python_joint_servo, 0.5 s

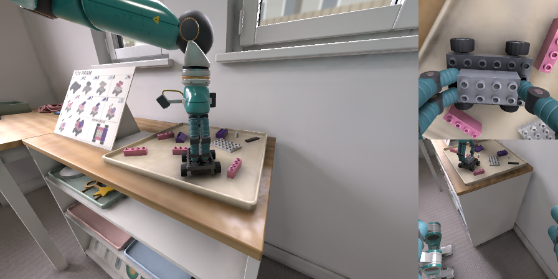R joints 17 68 44 118 128 -89 49, 364 -304 293, 22 82 -52, 97 -23 5, 126, tips 0 -75 146, 12 74 147, -12 74 147. L joints 92 87 -78 127 -93 74 109, 404 273 59, 0 0 -100, 68 73 -1, 59, tips 0 38 145, 12 -38 146, -12 -38 146. Torso joints 405. Base. Head 38 22. Camera 172 57 211, 73 57 -37, 62 -79 0
right.servo_j([0.289, 1.192, 0.773, 2.065, 2.230, -1.546, 0.852])
right.gripper.move(0.126)
right.move_thumb(0.000, -0.075, 0.146)
right.move_index(0.012, 0.074, 0.147)
right.move_middle(-0.012, 0.074, 0.147)
left.servo_j([1.603, 1.517, -1.359, 2.210, -1.616, 1.292, 1.904])
left.gripper.move(0.059)
left.move_thumb(0.000, 0.038, 0.145)
left.move_index(0.012, -0.038, 0.146)
left.move_middle(-0.012, -0.038, 0.146)
torso.move(0.405)
base.move(0.000, 0.000, 0.000)
head.move(0.664, 0.384)

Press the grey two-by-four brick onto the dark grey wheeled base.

left.servo_j([1.635, 1.538, -1.329, 2.231, -1.577, 1.333, 1.909])
left.gripper.move(0.079)
left.move_thumb(0.000, 0.050, 0.145)
left.move_index(0.012, -0.047, 0.146)
left.move_middle(-0.012, -0.047, 0.146)
